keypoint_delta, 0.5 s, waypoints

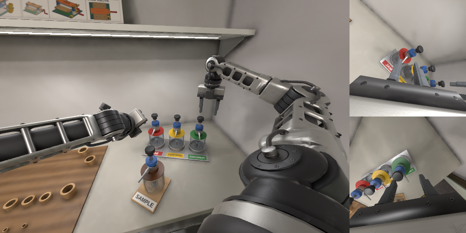R 162 249 509, 0 100 1, 92 0 -40, 59. L -149 266 417, 6 54 84, 79 -54 28, 30. Base. Head -48 29. Camera 1369, 0 48 88, 100 0 0

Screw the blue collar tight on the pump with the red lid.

R488500502500500499501500502 L508500503502500499502500500 B500500482
